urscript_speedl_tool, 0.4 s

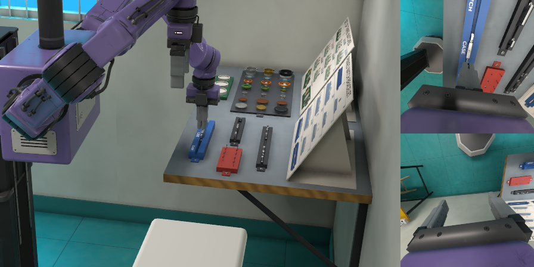R -28 476 1396, 0 100 0, 8 0 100, 94. L 33 792 1866, 0 100 0, 99 0 -16, 2. Base. Camera 868, 1 40 91, 100 -3 0

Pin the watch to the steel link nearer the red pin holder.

speedl(in_tool([0.000, 0.000, 0.000, 0.00, 0.00, 0.00]), a=5) # right
rq_move(0) # right
speedl(in_tool([0.003, -0.002, 0.024, 0.00, 0.00, 0.00]), a=5) # left
rq_move(254) # left
set_base([0.000, 0.000, 0.000])
